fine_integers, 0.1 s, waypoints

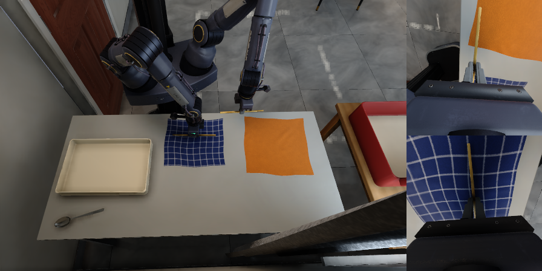R 368 12 16, 0 0 -100, -93 38 0, 5. L 368 254 86, 0 0 -100, 95 -31 0, 5. Base. Camera 884 -162 986, -44 19 -88, 37 93 1
36778,1231,1563,17505,-26055,13,526,36809,25425,8642,-25381,-18498,-22,528,0,0,0

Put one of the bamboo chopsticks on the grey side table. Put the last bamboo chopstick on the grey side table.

36813,1274,1590,17542,-26071,14,1327,36817,25373,8629,-25380,-18499,-21,13,-2,-21,12
